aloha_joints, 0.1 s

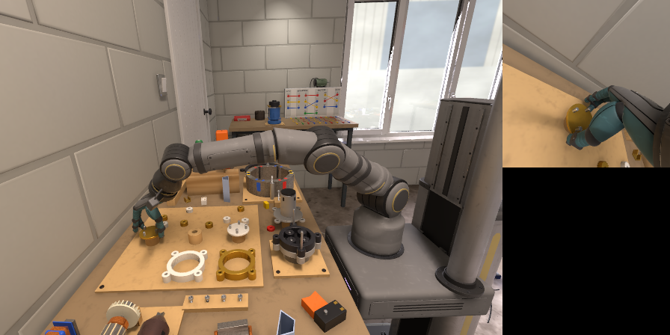R joints -27 49 -32 54 3 51 35, 672 70 36, -1 0 -100, 90 -43 0, 60, tips 13 6 105, 20 86 105, 5 71 105. Torso joints 427. Base. Camera 418 614 383, -1 -94 -33, -100 2 -3
[-0.469, 0.853, -0.555, 0.937, 0.052, 0.889, 0.613, 0.74, 0.013, 0.006, 0.105, 0.020, 0.086, 0.105, 0.005, 0.071, 0.105, 0.427, 0.000, 0.000, 0.000]

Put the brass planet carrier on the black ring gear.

[-0.469, 0.853, -0.555, 0.937, 0.052, 0.889, 0.613, 0.66, 0.013, 0.012, 0.105, 0.020, 0.083, 0.106, 0.005, 0.067, 0.105, 0.427, 0.000, 0.000, 0.000]
